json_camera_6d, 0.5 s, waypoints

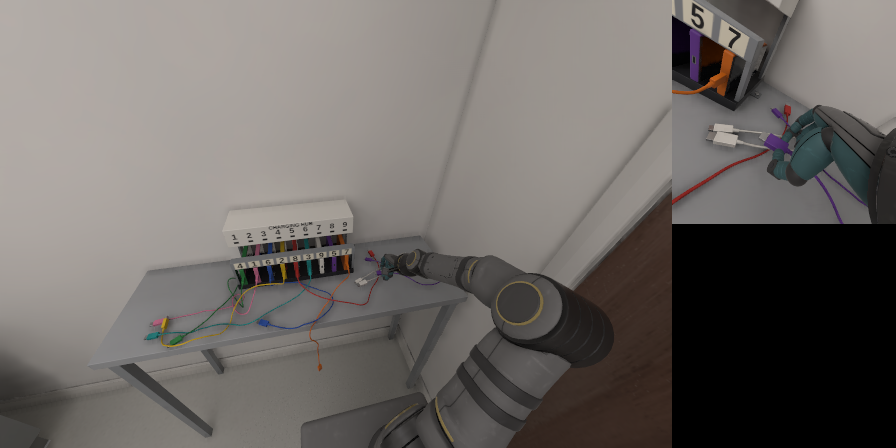R 162 173 783, -26 74 62, -2 -64 76, 5, tips 15 26 91, 15 50 92, 6 38 53. Base. Camera 1503, 0 -81 -59
{"arm": {"position": [0.162, 0.173, 0.783], "rotation": [-0.965, -0.187, -0.185, -0.022, -0.645, 0.764], "gripper": 0.005, "thumb": [0.015, 0.026, 0.091], "index": [0.015, 0.050, 0.092], "middle": [0.006, 0.038, 0.053]}, "base": [0.000, 0.000, 0.000]}

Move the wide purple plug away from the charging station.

{"arm": {"position": [0.179, 0.238, 0.761], "rotation": [-0.955, -0.146, -0.257, -0.107, -0.639, 0.762], "gripper": 0.000, "thumb": [0.016, 0.037, 0.086], "index": [0.017, 0.040, 0.086], "middle": [0.006, 0.038, 0.053]}, "base": [0.000, 0.000, 0.000]}
